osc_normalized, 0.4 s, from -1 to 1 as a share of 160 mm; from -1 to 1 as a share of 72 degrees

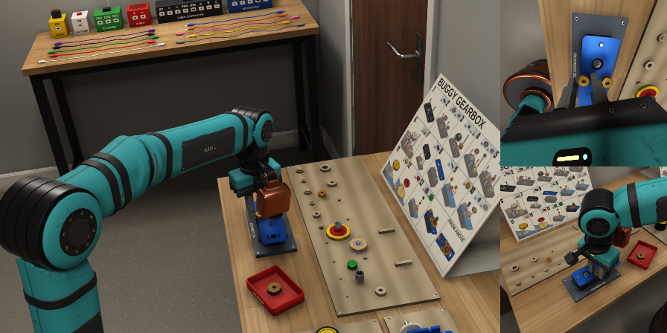R 652 -100 65, -1 0 -100, 73 -69 0, 27. Camera -428 -597 928, 77 36 -53, 37 -93 -10

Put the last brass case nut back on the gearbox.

[0.036, -0.022, 0.292, -0.001, -0.002, 0.443, 0.51]
